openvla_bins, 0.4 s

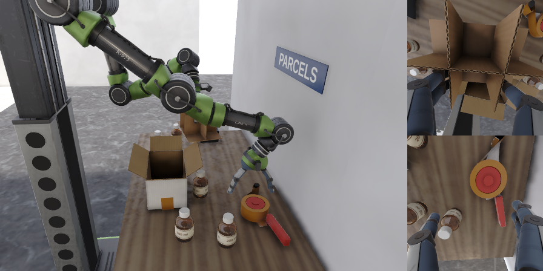R 168 187 968, -3 90 43, 99 -3 13, 126, tips 0 -75 146, 12 74 147, -12 74 147. L -47 -85 1169, -3 89 46, 30 44 -84, 70, tips 0 45 145, 12 -43 147, -12 -43 147. Base. Camera 744, 3 -90 -43

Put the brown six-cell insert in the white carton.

128 128 128 128 128 128 255 128 128 128 128 128 128 128 128 128 75 157 86 126 144 135 112 128 128 128 128 128 128 128 128 128 128 128 128
